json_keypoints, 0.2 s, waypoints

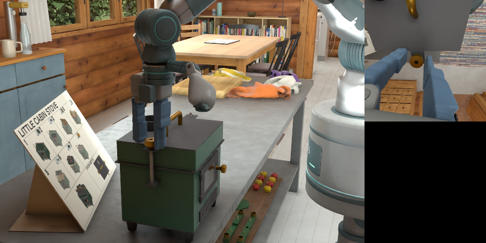R 584 349 257, 1 0 -100, -83 55 -1, 41. Base. Camera 479 1291 590, 5 -96 -29, -100 -5 0
{"arm": {"points": [583.3, 349.1, 377.0, 609.9, 332.7, 257.2, 559.0, 366.2, 256.8]}, "base": [0.0, 0.0, 0.000]}

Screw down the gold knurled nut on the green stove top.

{"arm": {"points": [582.6, 339.8, 377.0, 613.4, 337.9, 257.1, 552.5, 340.9, 256.9]}, "base": [0.3, 0.3, 0.000]}
